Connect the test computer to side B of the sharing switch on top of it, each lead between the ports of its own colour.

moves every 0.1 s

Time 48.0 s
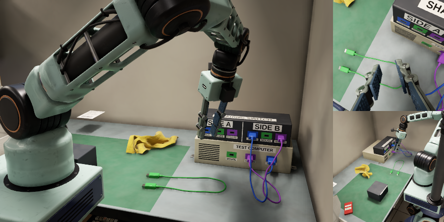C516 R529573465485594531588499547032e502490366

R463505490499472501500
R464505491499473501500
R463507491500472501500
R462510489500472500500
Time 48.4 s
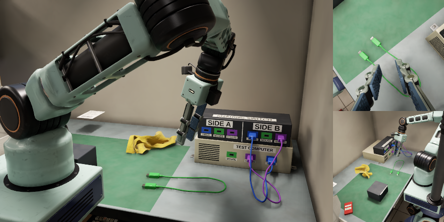C516 R513575461473594521562500579032e504494364

R461516489500472500500
R461522489500473501500
R466530489499475501500
R472535490499479500500
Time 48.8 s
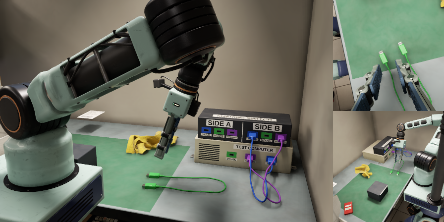C516 R497585456467594509526500597032e508500365

R481530494500488500500
R490519497500496500500
R496509498
hold
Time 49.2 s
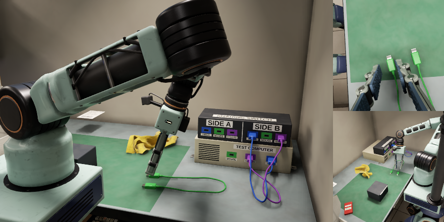C516 R491594455467594505514500599032e510503367

hold
hold
R501507501
R500514501
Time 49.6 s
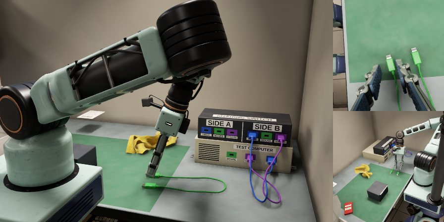C516 R491596455467594505515500599032e511504367

R500523502501499501500e505503508
R500528501e505501511
R500524501500499500500
R500516500
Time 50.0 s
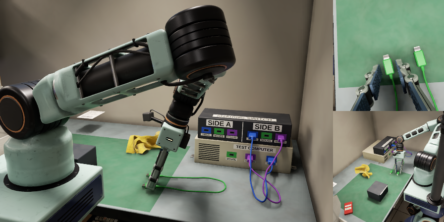C516 R491607455466594505513500599032e513506371

R500507500
hold
hold
R500502500500500500490
